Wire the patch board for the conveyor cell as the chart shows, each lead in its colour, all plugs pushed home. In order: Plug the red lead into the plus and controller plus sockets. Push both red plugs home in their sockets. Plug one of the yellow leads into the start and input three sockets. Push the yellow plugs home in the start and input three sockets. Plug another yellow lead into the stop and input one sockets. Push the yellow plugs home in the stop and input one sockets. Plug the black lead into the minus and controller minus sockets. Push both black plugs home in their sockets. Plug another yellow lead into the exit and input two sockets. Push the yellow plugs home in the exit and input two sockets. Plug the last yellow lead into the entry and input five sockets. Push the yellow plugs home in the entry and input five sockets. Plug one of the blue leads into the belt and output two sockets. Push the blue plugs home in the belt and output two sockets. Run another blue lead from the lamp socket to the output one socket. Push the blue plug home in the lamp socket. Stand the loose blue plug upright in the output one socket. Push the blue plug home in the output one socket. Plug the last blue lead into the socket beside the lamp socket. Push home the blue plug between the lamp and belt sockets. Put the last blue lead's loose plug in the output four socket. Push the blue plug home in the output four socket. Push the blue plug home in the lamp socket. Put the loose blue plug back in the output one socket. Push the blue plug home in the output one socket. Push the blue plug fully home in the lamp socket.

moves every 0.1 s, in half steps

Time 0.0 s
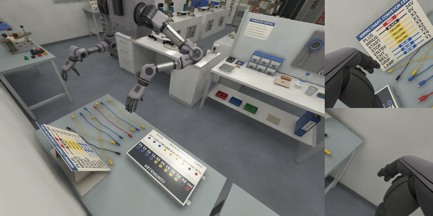C543 R319682526500600500436500423096t515488623i526605624m505606625r484606622l460602603e390633604 L471654416500600500564500577096t515512623i526395624m505394625r484394622l460398603e560596472

hold
Lm500502500
Lm500519499r501511501l500502501
Lm500544485r504542494l505524507
Li500501500m500555462r505563467l511553495
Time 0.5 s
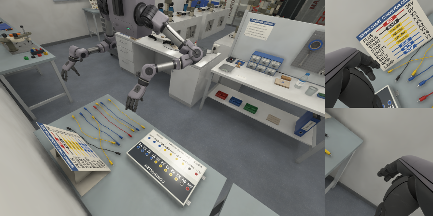C543 R319682526500600500436500423096t515488623i526605624m505606625r484606622l460602603e390633604 L471654416500600500564500577086t515512623i526395624m505428617r486423620l463413609e560596472

Lm500541456r503551447l512560467
Lm500518469r501522457l507538454
Li500499500r500504479l502511466
Lm500501494r500501493l499499485
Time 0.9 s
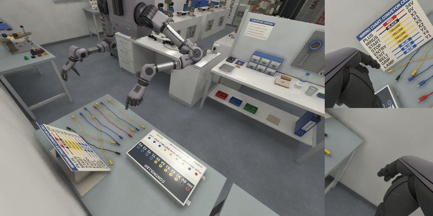C543 R319682526500600500436500423096t515488623i526605624m505606625r484606622l460602603e390633604 L471654416500600500564500577071t515512623i526395624m505456579r489460571l473463565e560596472

Lm500500495r500500495l500499493
Rm500498500
Rm500481499r501490501l500498501
Rm500456485r504458494l505476507
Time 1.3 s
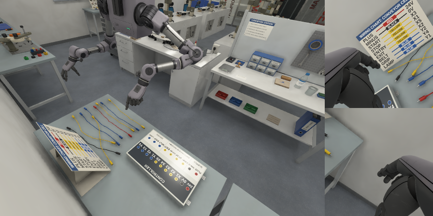C543 R319682526500600500436500423096t515488623i526605624m505601625r484604622l460602603e390633604 L471654416500600500564500577072t515512623i526395625m505456574r489460566l473462559e560596472

Rm500445462r505437467l511447495
Ri500499500m500459456r504449447l512440467
Rm500482469r501478457l507462453
Rr500496479l502489466
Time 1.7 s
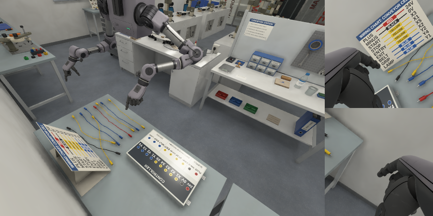C543 R319682526500600500436500423071t515488623i526604625m505544580r489540572l473536569e390633604 L471654416500600500564500577072t515512623i526395625m505456574r489460566l473462559e560596472

Ri500501500m500499494r500499493l499501485
Rm500500495r500500495l500501494
B498501500
B492502500
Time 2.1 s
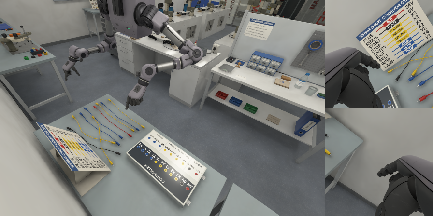C543 R319682526499600500436500423072t515488623i526605624m505544574r489540567l473538560e390633604 L471654417500600500564500577072t515512623i526395625m505456574r489460566l473462559e560596472

B483505500
B473507500
B464510500
B457512500
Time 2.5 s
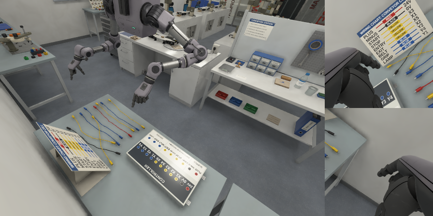C543 R329682533500600500436500423072t515488623i526605625m505544574r489540566l473538560e398633610 L481654424500600500564500577072t515512623i526395625m505456574r489460566l473462559e568596478

B450514500
B444516500
B438517500
B435518501
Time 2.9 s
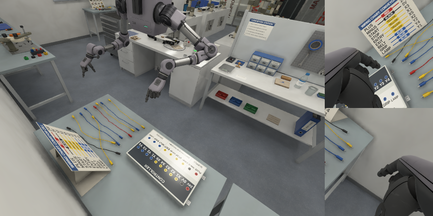C543 R350682547500600500436500423072t515488623i526605625m505544574r489540566l473538560e418633623 L502654438500600500564500577072t515512623i526395625m505456574r489460566l473462559e588596492

B432519501
B430519500
B428520500
B430519500
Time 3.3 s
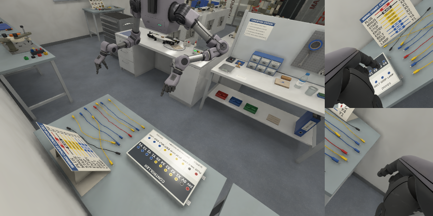C543 R375682564500600500436500423072t515488623i526605625m505544574r489540566l473538560e442633640 L527654455500600500564500577072t515512623i526395625m505456574r489460566l473462559e612596509

B430519500
B433518500
B437517500
B443516500
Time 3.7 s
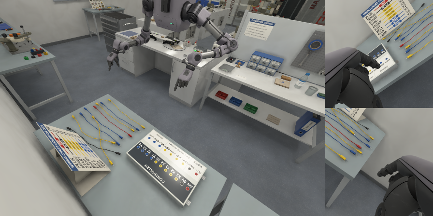C543 R395682578500600500436500423072t515488623i526605625m505544574r489540566l473538560e466633657 L547654469500600500564500577072t515512623i526395625m505456574r489460566l473462559e636596525

B450514500
B456512501
B463510501
B473508500
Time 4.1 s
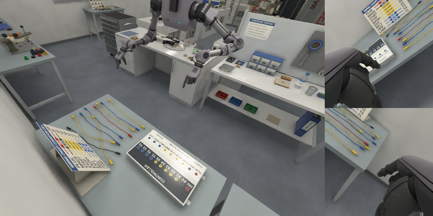C543 R413682590500600500436500423072t515488623i526605625m505544574r489540566l473538560e482633668 L565654481500600500564500577072t515512623i526395625m505456574r489460566l473462559e652596537

B482506500
B490503500
hold
hold
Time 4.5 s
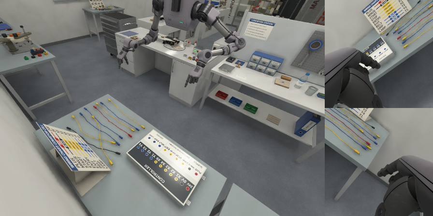C543 R416682592499600500436500423072t515488623i526605625m505544574r489540566l473538560e486633671 L568654483500600500564500577072t515512623i526395625m505456574r489460566l473462559e657596540

hold
hold
hold
hold
R497482485500502500500t500502501i500498501 L483488492500498500500t500498501i500502501
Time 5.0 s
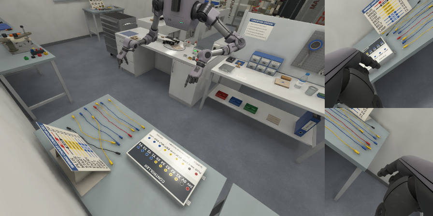C543 R416682592500600500436500423072t515488623i526605625m505544574r489540566l473538560e486633670 L568654483500600500564500577072t515512623i526395625m505456574r489460566l473462559e656596539

R495462467498504501500t500505501i499495501 L464476483498496501500t500495501i499505501
R488438446498506501500t500508501i499492501 L439462474498494501500t500492501i499509501
R488428436498506501500t500511501i499490500 L429454470498494501500t500489501i499510500
R488420428498506501500t500512501i499490500 L418448468498494501500t500488501i499510500
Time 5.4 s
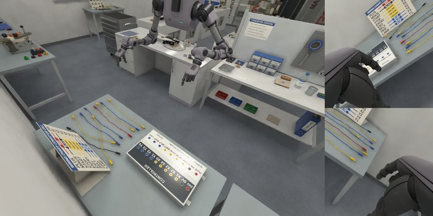C543 R414671583499600499433498425060t515495624i525596626m505544574r489540566l473538560e485636660 L558648479499600499561501579060t515505624i525405626m505456574r489460566l473462559e637620545

R488418428498508501500i499490500 L417446466498494501500i499510500
R488418428498508501500i499490500 L418448468498492501500i499510500
R488420428498506501500t500501498i499489500 L420448467498492501500t500499498i499510500
R488420431498506501500t500504499i499489500 L421448469498492501500t500496499i499510500
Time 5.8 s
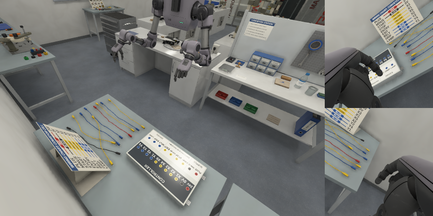C543 R412656570498600498430497429045t515504625i524585626m505544574r489540566l473538560e483638638 L543638473498600498557503582045t515496625i524416626m505456574r489460566l473462559e598636543

R488420431498508501500t500508500i499489500 L422448466498494501500t500492500i499511500
R489418430498508501500t500510500i499489500 L422450466497492499500t500490500i499511500
R489420430500508500500t500510500i499489500 L423450467497492499500t500490500i499511500
R489420430498508501500t500509500i500494500 L421448469498492501500t500491500i500505500
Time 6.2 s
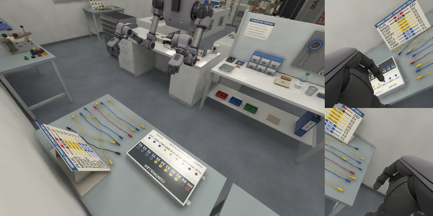C543 R409638554497600497426495433027t515514625i522569626m505544574r489540566l473538560e480634615 L525626465497600497552504585027t515486625i522431626m505456574r489460566l473462559e568633539

R488418428498508501500t500509500i500496500 L419446465498492501500t500491500i500504500
R488418428498506501500t500510500 L420448467498492501500t500490500i500502500
R488418431498506501500t500502499i500496499 L421450469497494502500t500499499i500504499
R489420433498508501500t500510497i499488496m500500498r500500498l500500498 L423450467497494502500t500491498i499512497m500500498r500500498l500500499
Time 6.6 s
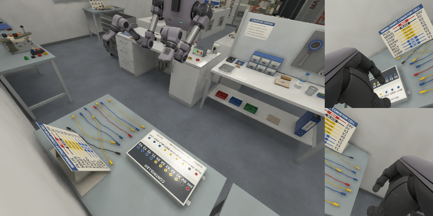C543 R407621539496600496423494437015t515524624i522564626m505544574r489540566l473538560e477624595 L508616458496600496548505588015t515476625i522435626m505456574r489460566l473462559e547623534

R490422432498508501500t500502500i500501500m500499500r500500499l500500499 L424450466497492502500t500498500i500500499m500500501r500500499l500500501
R490434442498506501500t500502501m500500501l500500501 L436456473t500497501i500497501m500500501r500500501l500500501
R494450458498504501500t500499501i500503501m500500501r500500501l500500501 L452468482498496501500t500499500i500498501m500500501r500500501l500500501
R497472478t501510498i499490497m500500498r500500499l500500499 L474482491t501489497i499511497m500500497r500500498l500500498
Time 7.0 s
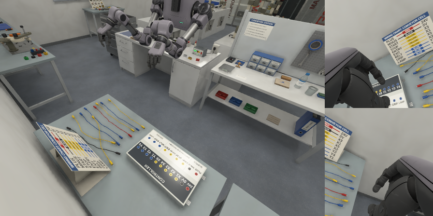C543 R405607527495600495420493441012t515527624i522564625m505543574r489540565l473538560e474613582 L495607453496600495544507589011t515473624i522437625m505456575r489460566l473462560e536612530

Rt500501500i500501500m500501500r500500501l500500499 L491494497t500499500i500499500m500500499r500500499l500500499
Rm500500501l500500501 Lm500500501r500500501
Rm500500501r500500501l500500501 Lm500500502l500500501
Lr500500501
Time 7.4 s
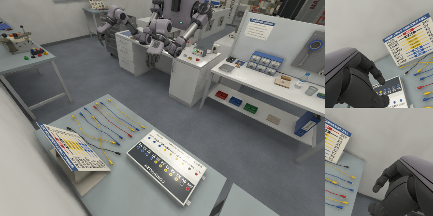C543 R404606527495600495420493441010t515529624i522564625m505544574r489540566l473538560e474612581 L493606452496600494544507590010t515471624i522436625m505456574r489460566l473462559e535611530

hold
B504499500
B516497500
B532494500
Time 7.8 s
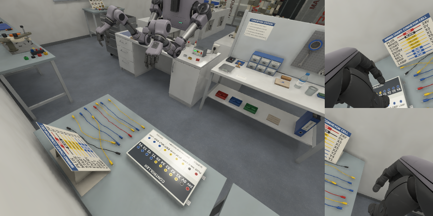C543 R402606524495600495420493441011t515528624i522565625m505543574r489540566l473538560e472612580 L491606450496600494544507590010t515472624i522436625m505456574r489460566l473462560e533612529

R497496495 B546491500
B554490500
B553490500
B545491500
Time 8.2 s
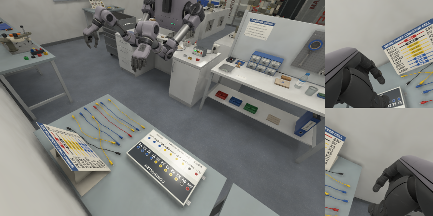C543 R385606510495600494420493441011t515528624i522565625m505543574r489540566l473538560e456612567 L474606436495600494544507590010t515472624i522436625m505456574r489460566l473462560e517612515

B530494500
B514497500
hold
hold
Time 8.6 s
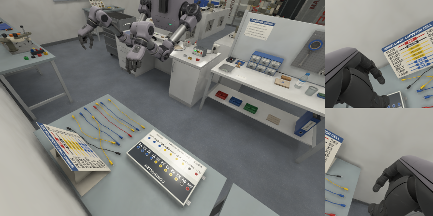C543 R380606506495600495420493441011t515528624i522565625m505543574r489540566l473538560e449612561 L469606432496600494544507590010t515472624i522436625m505456574r489460566l473462560e511611510

hold
hold
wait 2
R500502500 L500502500
R500506500e500506500 L500506500e500506500
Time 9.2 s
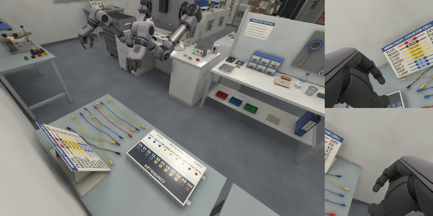C543 R381606507495600495420493441011t515528624i522565625m505543574r489540566l473538560e450612562 L469606432496600494544507590010t515472624i522436625m505456574r489460566l473462560e511612510

R500514500e500514500 L500514500e500514500
R500522500e500522500 L500522500e500522500
R500528500e500528500 L500528500e500528500
R500534500e500536500 L500534500e500536500
